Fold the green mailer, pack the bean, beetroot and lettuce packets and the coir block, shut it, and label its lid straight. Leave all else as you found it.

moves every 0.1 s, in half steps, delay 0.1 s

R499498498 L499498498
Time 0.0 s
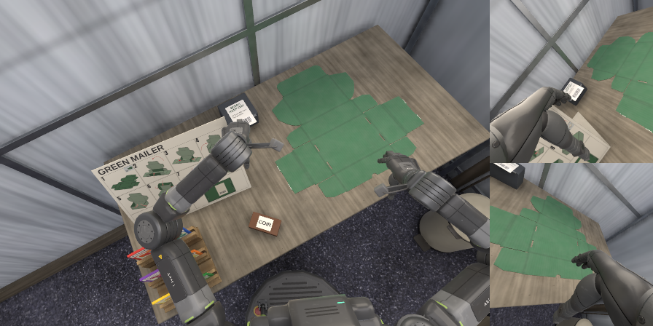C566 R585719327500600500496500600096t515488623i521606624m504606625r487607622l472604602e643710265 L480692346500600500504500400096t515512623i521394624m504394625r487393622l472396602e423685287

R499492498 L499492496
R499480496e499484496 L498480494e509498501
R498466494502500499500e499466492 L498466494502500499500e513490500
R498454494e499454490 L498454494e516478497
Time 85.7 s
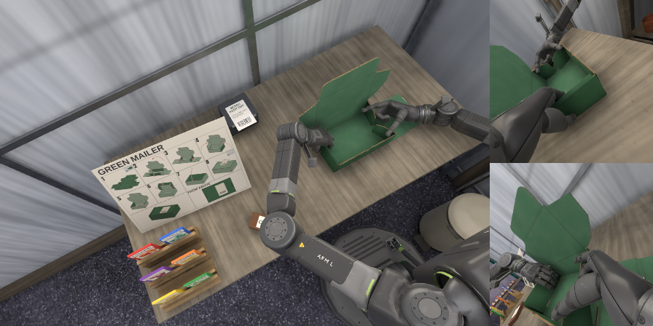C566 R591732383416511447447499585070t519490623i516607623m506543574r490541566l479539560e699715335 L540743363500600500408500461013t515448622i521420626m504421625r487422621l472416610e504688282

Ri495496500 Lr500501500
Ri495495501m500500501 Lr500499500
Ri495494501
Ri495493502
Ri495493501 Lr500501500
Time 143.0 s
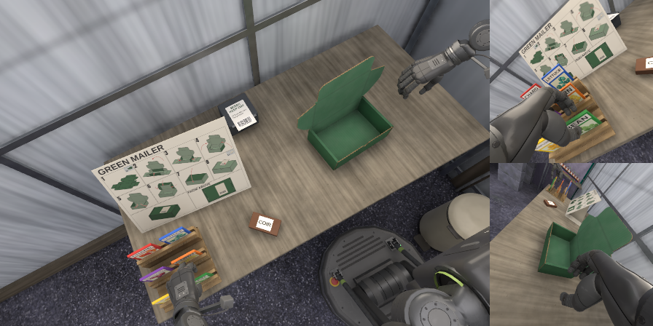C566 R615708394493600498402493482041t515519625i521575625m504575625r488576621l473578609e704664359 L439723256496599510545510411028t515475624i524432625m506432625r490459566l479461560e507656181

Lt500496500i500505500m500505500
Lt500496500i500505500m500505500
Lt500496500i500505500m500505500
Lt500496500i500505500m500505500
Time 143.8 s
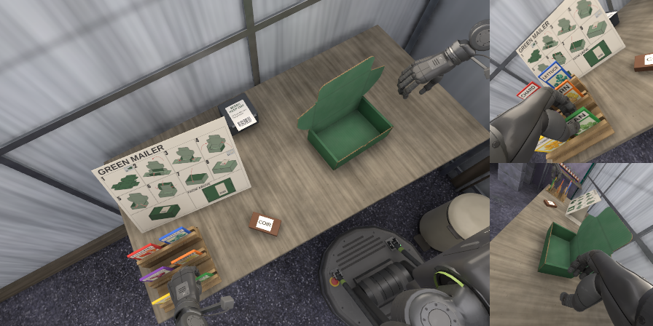C566 R615708394493600498402493482041t515519625i521575625m504575625r488576621l473578609e704664359 L439725256496599510544511411007t516466624i524444625m506444625r490459566l479461560e506657181

L503494501t499500500m500502500
L503476501t501495498i499502499m500502498r500500499l500500499
L503450501t501489496i498503498m500504497r500500497l501500497
L501418502t502485495i498504498m500505497
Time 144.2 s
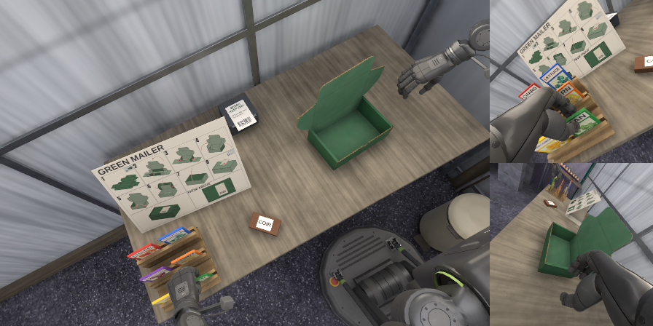C566 R615708394493600498402493482041t515519625i521575625m504575625r488576621l473578609e704664359 L439722256496599510544511411004t515465624i524446626m506446625r490459566l478461559e507656181

L503396501t501487496i499505498r500500497
L503388501m499506497r500500497l501500497e506496494
L502394499i499506497
L500434500r499500497
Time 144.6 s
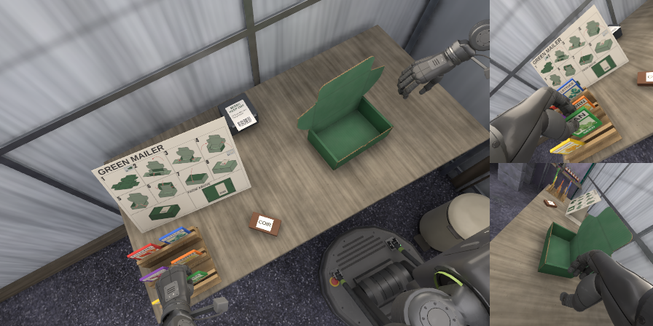C566 R615708394493600498402493482041t515519625i521575625m504575625r488576621l473578609e704665359 L439701256496599510544511411002t515464624i524446625m506446625r491460562l479461556e509654179

L501474502i499506498r499500497l500500498
hold
Lr500499497l500499498
R503500501
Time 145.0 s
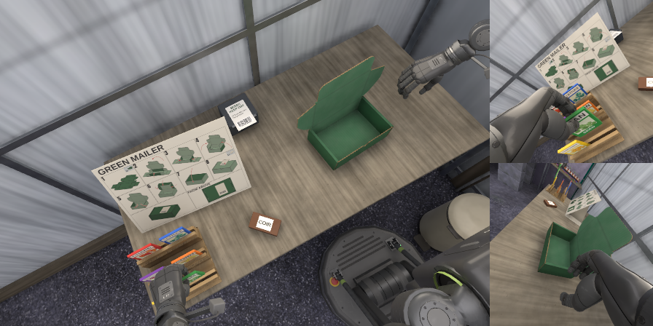C566 R615708394493600498402493482041t515519625i521575625m504575625r488576621l473578609e704665359 L439696256496599510544511411002t515464624i524446625m506446625r490460559l479461553e509654179

L523490512502506499500
L558480530506518498500r500499498l500499499
L585476549510528499500
L592482559510532499500
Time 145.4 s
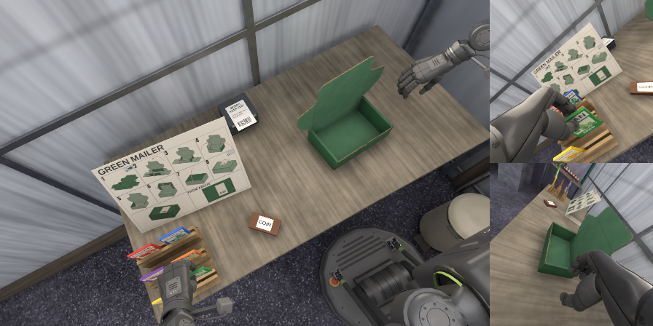C566 R615708394493600498402493482041t515519625i521575625m504575625r488576621l473578609e704665359 L447693260497599513537513408002t515464624i524446625m506446625r490459557l479459552e510654178

L588492564510532497500r500498499l500499499
L581500571509530495500
L580504573511530494500
L583508574511532496500
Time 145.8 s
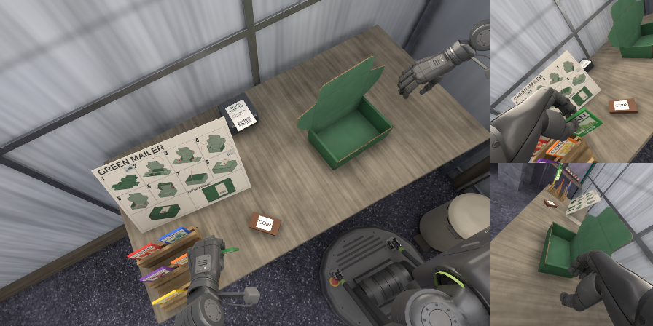C566 R615708394493600498402493482041t515519625i521575625m504575625r488576621l473578609e704665359 L465692274503598520516519403002t515464624i524446625m506446625r490457556l478458551e510655178

L581506575511532496500
L583506574511532496500e470510533
L580504573511530496500e469510535
L581504575510530497500e465508541
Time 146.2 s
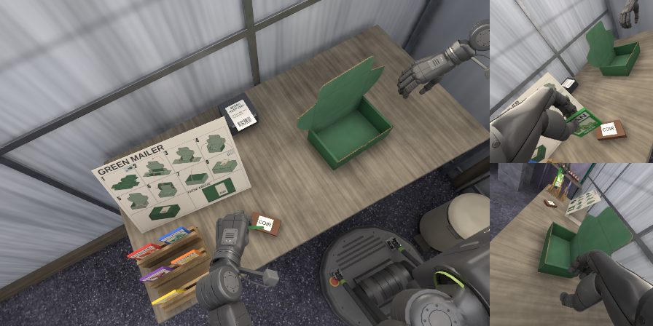C566 R615708394493600498402493482041t515519625i521575625m504575625r488576621l473578609e704665359 L482694290510596526494527404002t515464624i524446625m506446625r490457556l478458551e505657183

L581504575510532497500
L581506575511532496500
L580506573511530496500
L580506573511530496500
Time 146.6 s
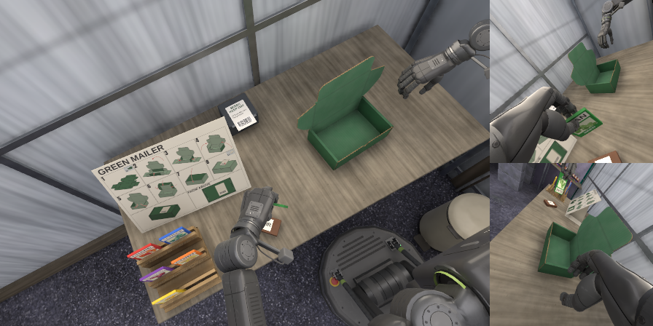C566 R615708394493600498402493482041t515519625i521575625m504575625r488576621l473578609e704665359 L499695306519594529473534410002t515464624i524446625m506446625r490457556l478458551e497657194

L580506573511532496500
L581506575512532498500
L579506576510530499500
L574508579510530497500
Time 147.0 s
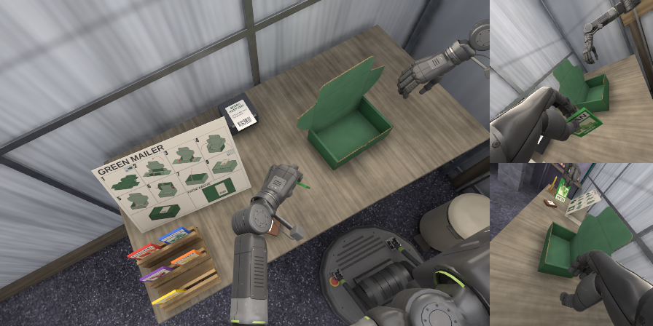C566 R615708394493600498402493482041t515519625i521575625m504575625r488576621l473578609e704665359 L518697323529591531452542423002t515464624i524446625m506446625r490457556l478458551e487658215

L567510584510528497500
L562514587511528496500e486510614
L558516591511528496500e495520617
L554516592510526497500e506538618
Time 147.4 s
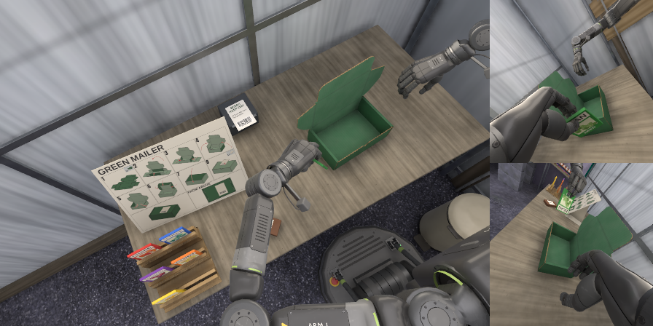C566 R615709395493600498402493482041t515519625i521575625m504575625r488576621l473578609e704665359 L531700342537588530438548438002t515464624i524446625m506446625r490457556l478458551e484661239

L557518593510526497500e517554620
L558520591510526499500e529560617
L564524582510522497500e539566603
L569532570508514493500e542560585
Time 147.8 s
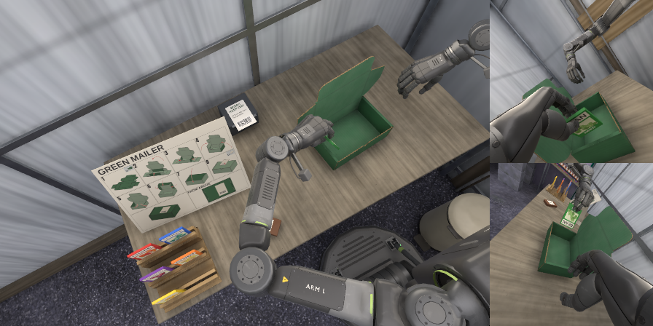C566 R615709395493600498402493482041t515519625i521575625m504575625r488576621l473578609e704665359 L542704359544585528430552452002t515464624i524446625m506446625r490457556l478458551e487669258

L573540558508506491500e541550571
L579544550510502491500e544554557
L577548545508500491500e551568547
L569556539506498492500e551564540
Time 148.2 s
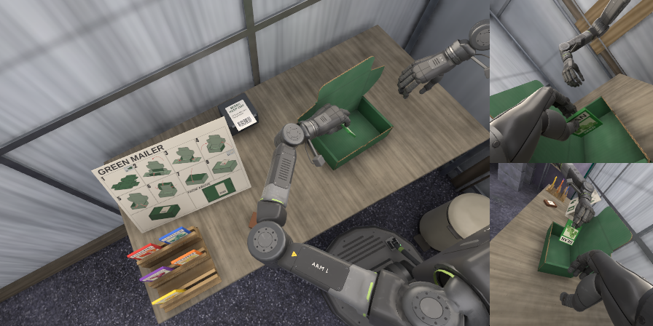C566 R615708395493600498402493482041t515519625i521575625m504575625r488576621l473578609e705665359 L560714373551580531431560458002t515464624i524446625m506446625r490457556l478458551e499685276

L552560532506498492500
L536560520504500494500
L523556512503500497500
L512544505
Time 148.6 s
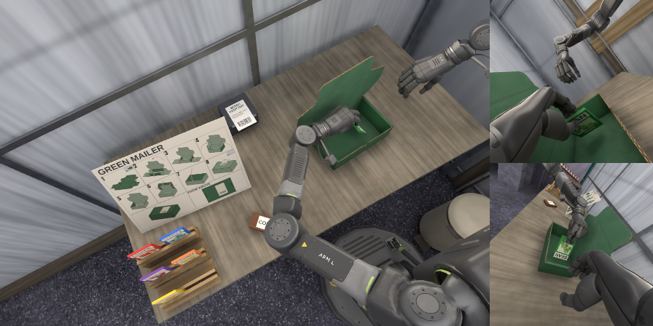C566 R615709395493600498402493482041t515519625i521575625m504575625r488576621l473578609e705665359 L569727379555577533434564460002t515464624i524446625m506446625r490457556l478458551e508695281

L504528501502500499500
L501512497
hold
Li498506497m500505498
